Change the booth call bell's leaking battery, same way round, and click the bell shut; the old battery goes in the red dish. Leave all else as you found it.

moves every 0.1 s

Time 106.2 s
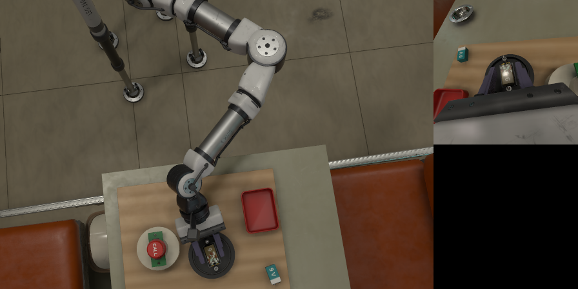C579 R497803238527559424406500466040e529766359

hold
R500502500
hold
hold
R500500500500500500472
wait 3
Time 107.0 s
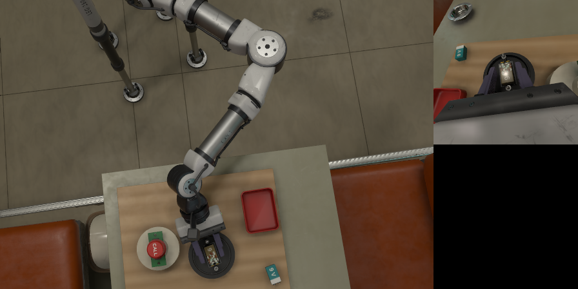C579 R497804238527559424406500466036e529767359

hold
hold
hold
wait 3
R501489500
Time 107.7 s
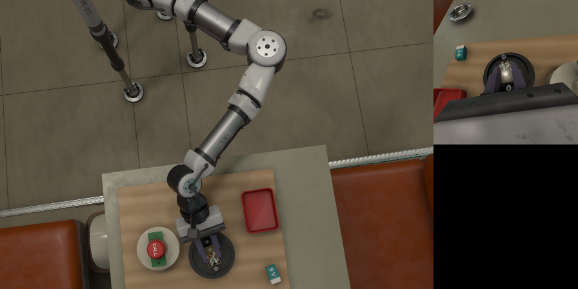C579 R497804238527559424406500466025e529767359

R503478502500498500500
R512473509500488500500
R522477517500478500500
R530487524500471500500
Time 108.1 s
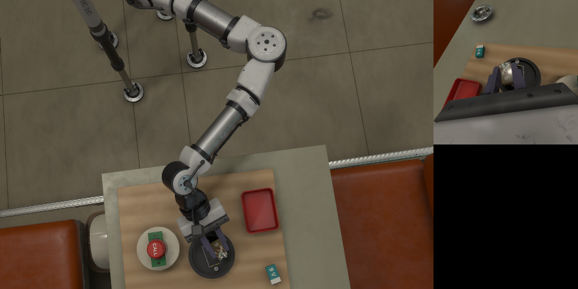C579 R504794244543559431415500447025e528762359

R535499529500469500500e496490496
R536505531500468500500e496495495
R536506532500468499500
R534507532501468500500e495494494
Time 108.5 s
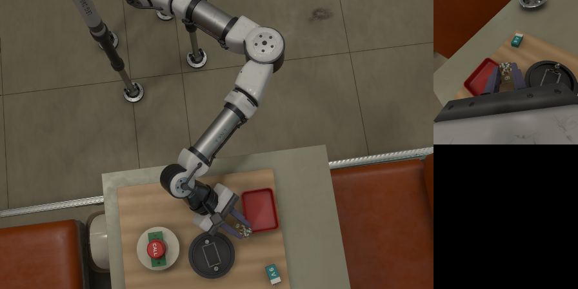C579 R517795255566558454443499418025e527760357

R532507531501469500500e492480494
R527505527501474500500e492477495
R519503520500481499500e495487497
R510501511500490500500
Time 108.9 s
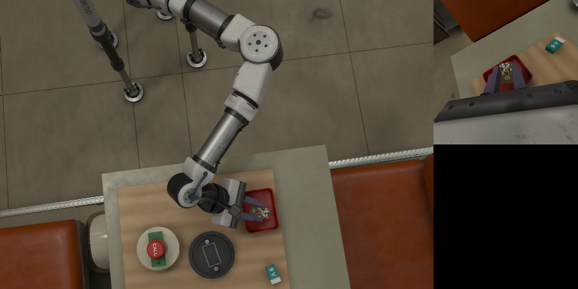C579 R529797267579558483479500402025e525753356

R504501503
R501500500500499500500
R500500500
hold
hold
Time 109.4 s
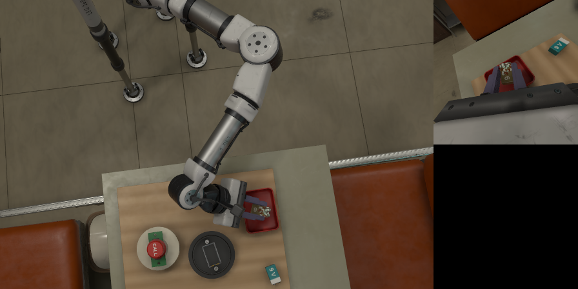C579 R530797267579559484480500402025e525753355

R500508501
R501517502
R501519501
R500515500
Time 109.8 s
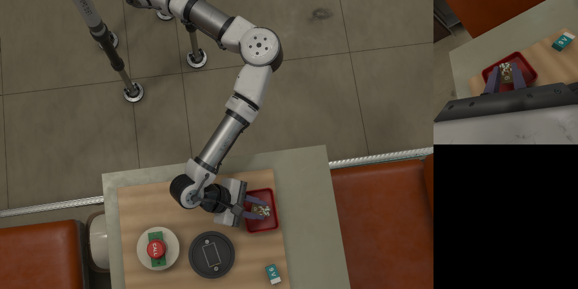C579 R530803268579559484480500402025e525755355

R499512500
R500509500
R500505500
hold
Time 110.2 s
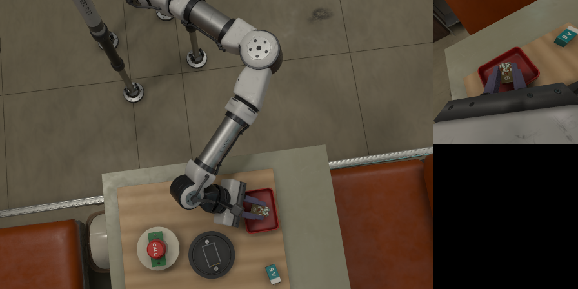C579 R530806268580558484480500402025e525757355

hold
R500503500501501501511
hold
hold
hold
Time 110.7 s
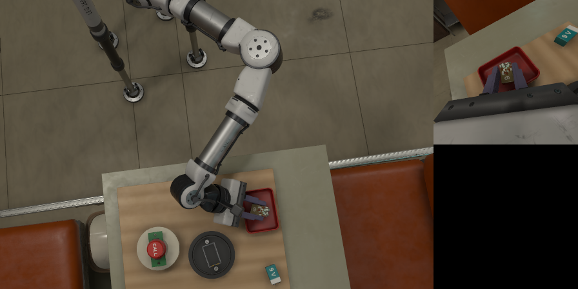C579 R530807268579559483479500402034e525757355

hold
R500500500500500500500
hold
hold
R500489500500500500508
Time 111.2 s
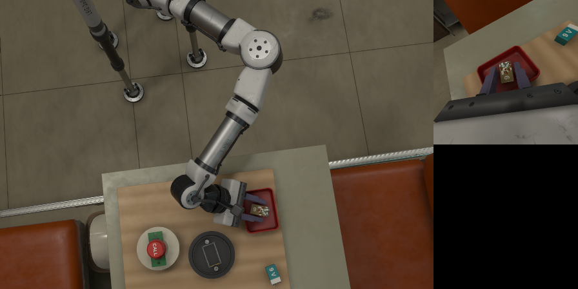C579 R530807268579559484479500402036e525757355

R501479496500502500500
R504480482500511500500
R507489466500521500500
R509497458500527499500
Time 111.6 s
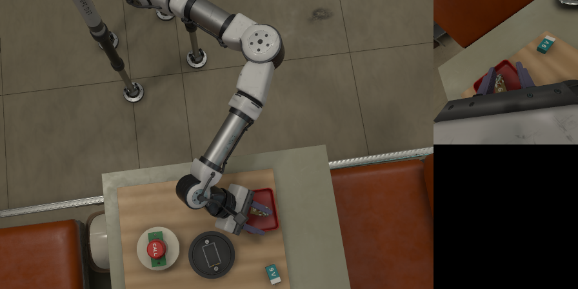C579 R532800258574559468460501408044e526754357

R508500456499531499500
R507501456499532500500
R507501456499532500500
R506502457499532500500
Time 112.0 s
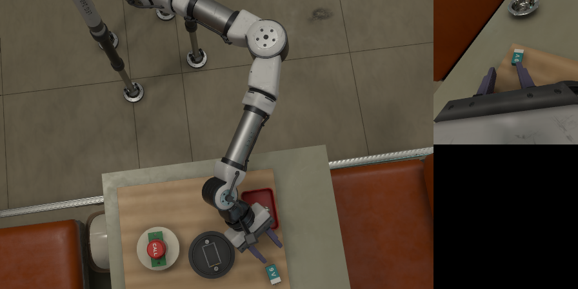C579 R535800239553558438423501436044e529756361

R505502459499531500500
R504501467499525500500
R503500476498519500500
R501500487498511500500
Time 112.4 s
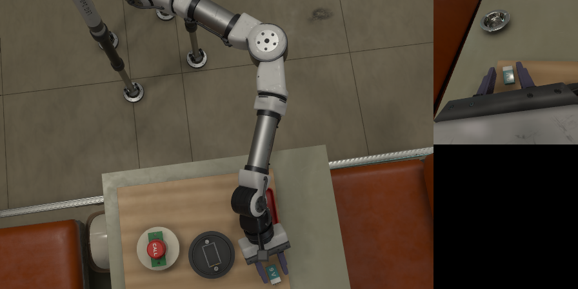C579 R537801227530558424407500464044e529760360

hold
R500500499500501500500
hold
hold
hold
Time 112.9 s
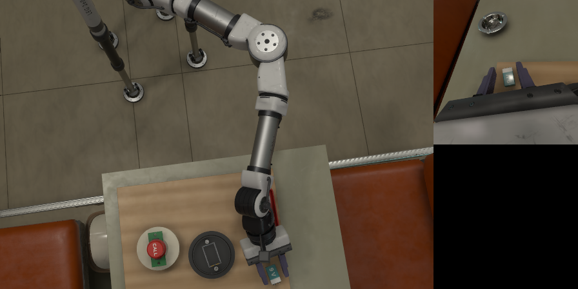C579 R537801226528557423406500466044e529761360

R500509500e500501500
R500516499500499501500
R500516499
R501513500500500500500
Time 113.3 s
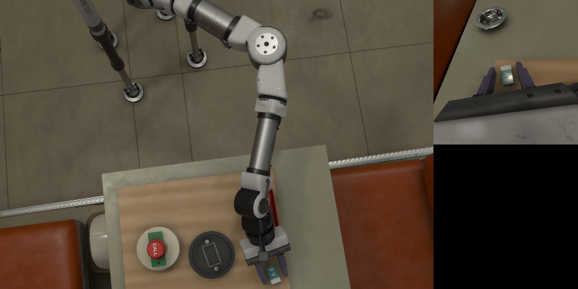C579 R537805226528558423406499465044e529763360

hold
R500502500
hold
hold
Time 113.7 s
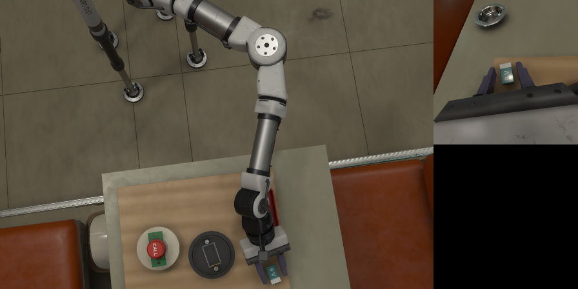C579 R537807226528557423406500465044e529764360

R500500500500500500469
hold
hold
hold
